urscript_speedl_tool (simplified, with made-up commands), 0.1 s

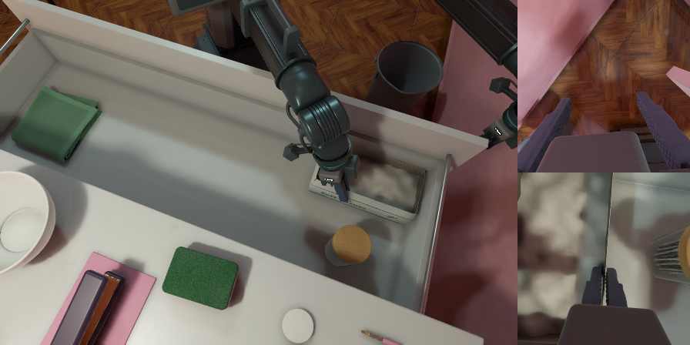R 185 654 206, 35 91 -22, -37 -9 -93, 5. L 509 675 319, 0 100 0, -91 0 -41, 80. Camera 707, 0 93 37, 100 0 0

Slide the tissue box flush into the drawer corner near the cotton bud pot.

right: speedl(in_tool([0.000, 0.000, 0.000, 0.00, 0.00, 0.00]), a=5)
right: rq_move(184)
left: speedl(in_tool([0.000, 0.000, 0.000, 0.00, 0.00, 0.00]), a=5)
left: rq_move(0)
